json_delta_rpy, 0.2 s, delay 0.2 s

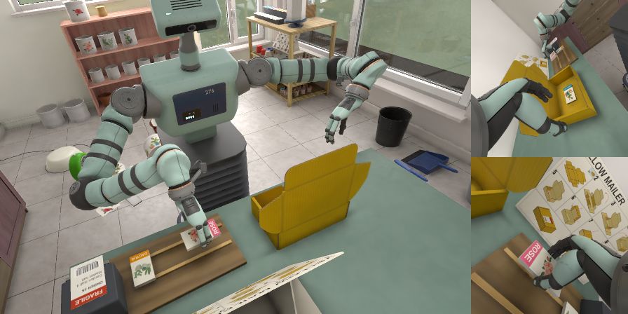R 526 -160 882, -9 -1 -100, 99 6 -9, 47, tips 13 11 105, 17 70 105, 3 70 105. L 472 299 994, 3 -8 -100, -34 94 -9, 53, tips 13 -7 104, 18 -72 105, 4 -72 105. Base. Camera 1004 -216 1467, -75 27 -60, 41 91 -9

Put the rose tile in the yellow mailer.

{"right": {"position": {"x": -0.6, "y": 45.0, "z": 2.5}, "rotation": {"roll": 0.2, "pitch": -1.0, "yaw": -0.4}, "grip": 0.40}}
